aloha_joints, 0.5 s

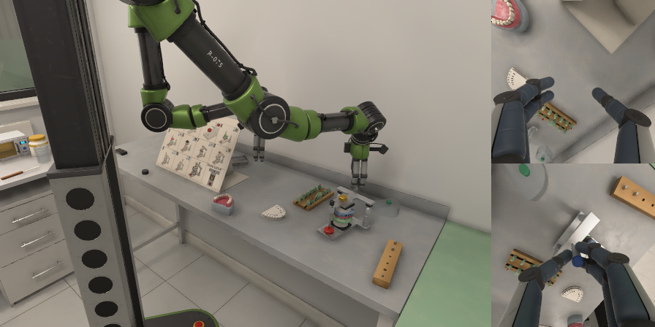R joints -11 35 52 31 -69 114, 686 -58 152, 1 -10 -100, -34 -94 9, 1, tips 0 -9 145, 12 11 147, -12 7 146. L joints -11 -6 110 -40 -95 -105, 440 224 161, 0 0 -100, 34 94 0, 56, tips 0 37 146, 12 -36 146, -12 -36 147. Torso joints 826. Base. Camera 111 -877 639, 22 88 -41, 97 -24 0
[-0.192, -0.109, 1.920, -0.695, -1.653, -1.840, 0.44, 0.000, 0.037, 0.146, 0.012, -0.036, 0.146, -0.012, -0.036, 0.147, -0.199, 0.618, 0.910, 0.533, -1.200, 1.991, 0.01, 0.000, -0.009, 0.145, 0.012, 0.011, 0.147, -0.012, 0.007, 0.146, 0.826, 0.000, 0.000, 0.000]

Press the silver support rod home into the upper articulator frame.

[-0.192, -0.110, 1.920, -0.695, -1.653, -1.841, 0.45, 0.000, 0.037, 0.146, 0.012, -0.037, 0.146, -0.012, -0.037, 0.147, -0.202, 0.624, 0.894, 0.538, -1.193, 1.979, 0.00, 0.000, -0.004, 0.144, 0.012, 0.006, 0.145, -0.012, 0.005, 0.145, 0.826, 0.000, 0.000, 0.000]
